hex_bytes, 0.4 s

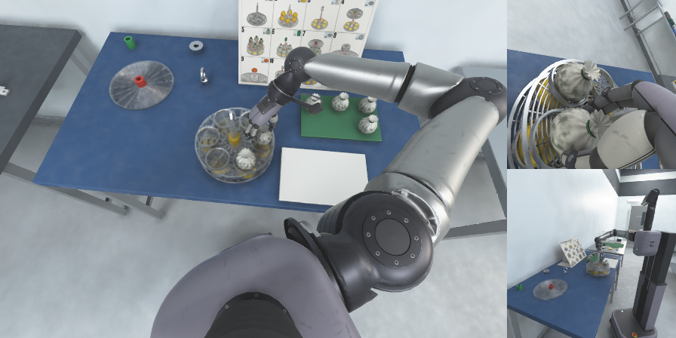R 23 519 327, 0 100 0, -87 0 -50, 41, tips 12 12 105, 20 65 106, 6 65 105, -8 36 47. Base. Head -24 67. Camera 641, 0 92 39, 100 0 0

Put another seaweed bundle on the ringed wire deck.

7FD816889800800800AEF800800800800800800800800800800800800800800800800800
